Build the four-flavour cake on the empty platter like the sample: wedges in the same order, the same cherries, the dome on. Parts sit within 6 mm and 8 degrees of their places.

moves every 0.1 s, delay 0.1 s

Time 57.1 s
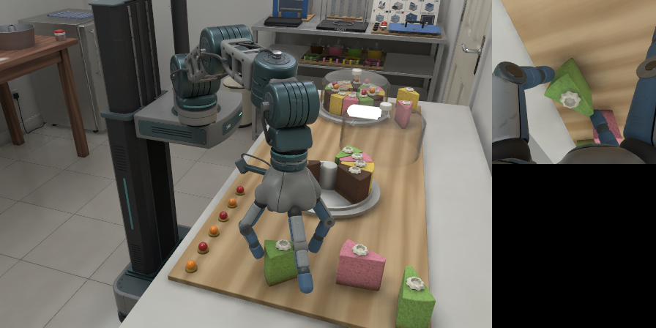C530 R520627395501599490599500516076t500452657i624500638m500548657r376500638e491558469

Rt500504500m500495500
Rt500504500m500499500
Rt500502500i499500501m500497500r501500501
Ri498500502r503500502
Ri497500503m500495499r503500503
Rt500502500i497500503r504500503
Rr506500505
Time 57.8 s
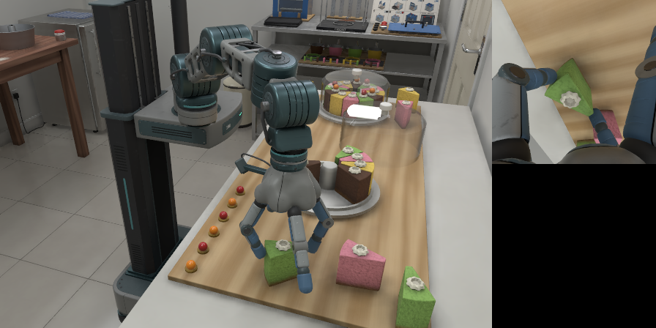C530 R520627395501599490599500516072t500454657i621500641m500545657r379500641e491558469

hold
hold
R500488501
R501474504500501500500
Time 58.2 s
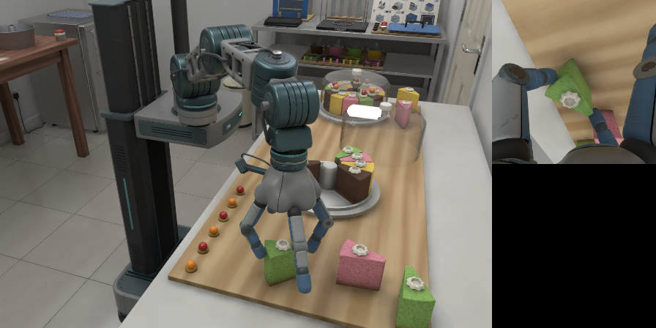C530 R519627395501599490599500516071t500455658i620500642m500545657r384500645e491558469

R503461513500504500500e499483512
R505455525500506500500e498472521
R507456541500508500500
R510462555501510500500
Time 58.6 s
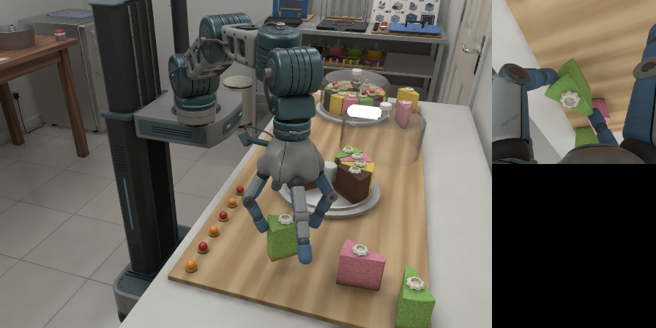C530 R521610402501599489600500510071t500455658i620500642m500545657r384500645e490546477

R512471564501512500500
R511479568501513500500
R512489571501513501500
R513495572501514501500
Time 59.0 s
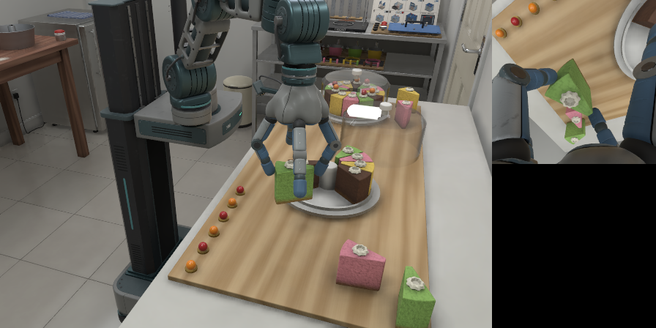C530 R526599432499599489600500490070t500455658i620500642m500545657r384500645e484530497

R514500572501513500500e484483539
R513502571501512500500t500503499i499500501r501500501e483487534
R511504567501510500500e485490528
R511505561501508500500
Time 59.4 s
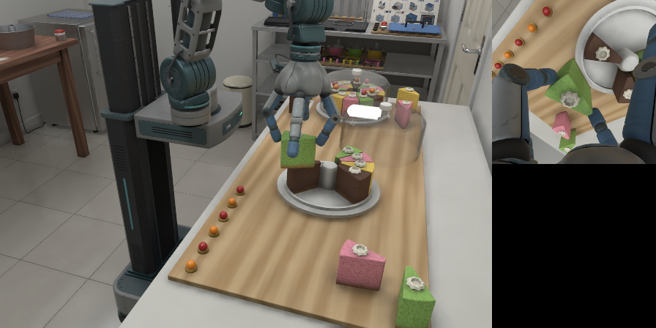C530 R531599461497599489596499473069t500456657i619500642m500545657r385500646e477524512

R509508547501505500500m500497500r499500499
R506509533502503500500
R504506518
Rr501500500
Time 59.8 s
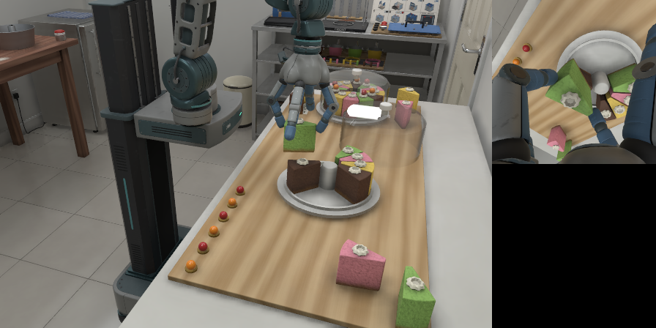C530 R533602476497599489595500468069t500456657i619500643m500545657r384500645e475523517

hold
hold
R502511499
R503522499
